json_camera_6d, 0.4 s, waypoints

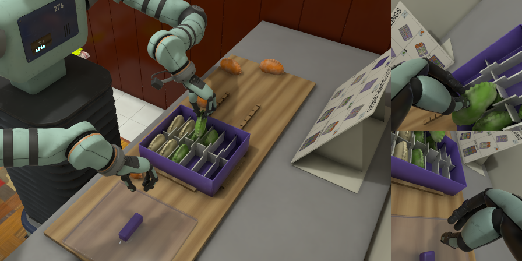R -130 127 908, -1 73 69, 94 -22 24, 15, tips 13 26 105, 18 53 106, 3 53 105. L 15 -44 1064, -1 72 69, -96 -21 21, 1, tips 13 -33 105, 18 -47 105, 4 -46 105. Base. Camera 842, 1 -73 -68
{"right": {"position": [-0.130, 0.127, 0.908], "rotation": [-0.327, -0.650, 0.685, 0.945, -0.218, 0.245], "gripper": 0.015, "thumb": [0.013, 0.026, 0.105], "index": [0.018, 0.053, 0.106], "middle": [0.003, 0.053, 0.105]}, "left": {"position": [0.015, -0.044, 1.064], "rotation": [-0.293, 0.657, -0.694, -0.956, -0.208, 0.207], "gripper": 0.001, "thumb": [0.013, -0.033, 0.105], "index": [0.018, -0.047, 0.105], "middle": [0.004, -0.046, 0.105]}, "base": [0.000, 0.000, 0.000]}

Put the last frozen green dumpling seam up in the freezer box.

{"right": {"position": [-0.130, 0.127, 0.908], "rotation": [-0.327, -0.650, 0.685, 0.945, -0.218, 0.245], "gripper": 0.015, "thumb": [0.013, 0.026, 0.104], "index": [0.018, 0.053, 0.106], "middle": [0.003, 0.052, 0.105]}, "left": {"position": [-0.012, 0.018, 1.009], "rotation": [-0.534, 0.572, -0.622, -0.845, -0.370, 0.386], "gripper": 0.000, "thumb": [0.014, -0.038, 0.103], "index": [0.017, -0.044, 0.104], "middle": [0.004, -0.044, 0.104]}, "base": [0.000, 0.000, 0.000]}
